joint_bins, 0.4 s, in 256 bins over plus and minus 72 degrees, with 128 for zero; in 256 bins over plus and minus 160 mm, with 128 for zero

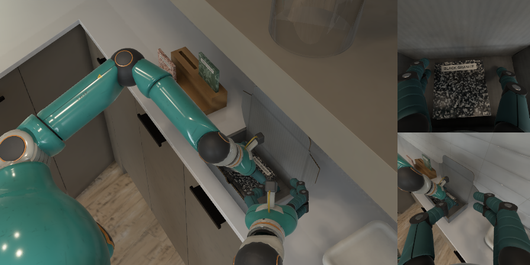R joints 130 112 -72 131 102 -38 98, 490 -191 259, 71 58 -39, 69 -70 21, 36, tips 0 -27 146, 12 26 147, -12 26 147. L joints 130 42 -91 100 -115 75 -3, 609 -6 34, 64 -1 -76, -8 -99 -6, 126, tips 0 72 146, 12 -72 147, -12 -72 147. Torso joints 384. Base. Camera 91 -538 1002, 35 56 -75, 85 -53 0

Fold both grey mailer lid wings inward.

131 111 133 128 102 107 138 73 128 128 128 128 128 128 128 128 128 136 136 132 136 137 132 126 254 128 128 128 128 128 128 128 128 128 128 128 128 128
